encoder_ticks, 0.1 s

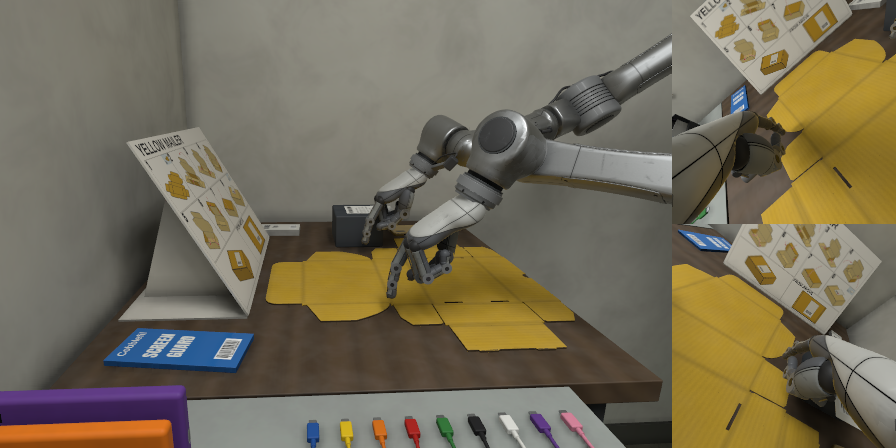R joints 46 25 -51 60 33 -51 37, 783 -189 41, -7 -1 -100, 99 13 -8, 0, tips 27 86 102, 31 119 131, 5 44 70, -11 41 64. L joints 36 12 -37 72 10 -74 50, 715 119 48, -15 -1 -99, -98 -13 15, 0, tips 27 -85 102, 31 -119 131, 5 -44 70, -11 -41 64. Torso joints 857. Base. Camera 773 758 315, 14 -96 -26, -99 -15 1
2570,2330,1464,2732,2420,1472,2466,0,27,86,102,31,119,131,5,44,70,-11,41,64,2462,2190,1624,2863,2159,1211,2615,0,27,-85,102,31,-119,131,5,-44,70,-11,-41,64,857,0,0,2048

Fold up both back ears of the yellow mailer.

2570,2330,1464,2733,2419,1472,2467,0,27,85,102,31,119,131,6,43,70,-11,41,63,2464,2192,1615,2858,2161,1221,2630,0,27,-85,103,31,-119,131,5,-44,69,-11,-40,63,858,0,0,2048
